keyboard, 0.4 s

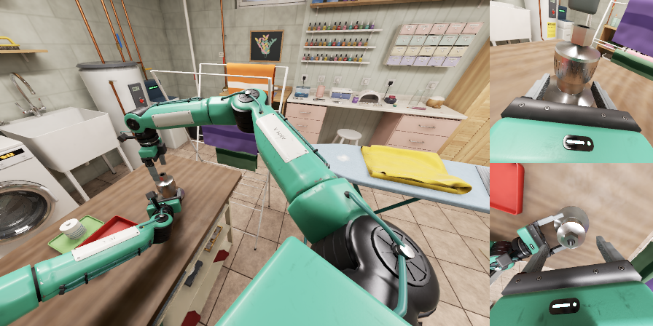R -343 409 521, 0 100 -1, -16 1 99, 98. L -335 526 500, -30 21 93, 95 0 31, 84. Base. Camera 572, 0 58 81, 100 0 0

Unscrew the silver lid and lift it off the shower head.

R> d1 f41 e2 x3 L> a7 f2 w23
